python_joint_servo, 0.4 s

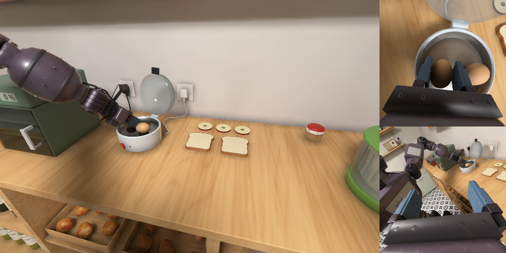R joints 53 40 -6 113 -52 71 -20, 495 -100 409, -28 96 -7, 94 25 -22, 94. L joints 69 116 -105 111 27 -19 -91, 457 658 89, 63 27 -73, 37 -93 -2, 41. Torso joints 241. Camera 338 -24 430, 43 75 -50, 86 -51 -2
right.servo_j([0.934, 0.692, -0.108, 1.974, -0.913, 1.241, -0.343])
right.gripper.move(0.094)
left.servo_j([1.212, 2.022, -1.824, 1.943, 0.477, -0.332, -1.582])
left.gripper.move(0.041)
torso.move(0.241)

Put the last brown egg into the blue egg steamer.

left.servo_j([1.212, 2.020, -1.829, 1.942, 0.467, -0.334, -1.569])
left.gripper.move(0.056)
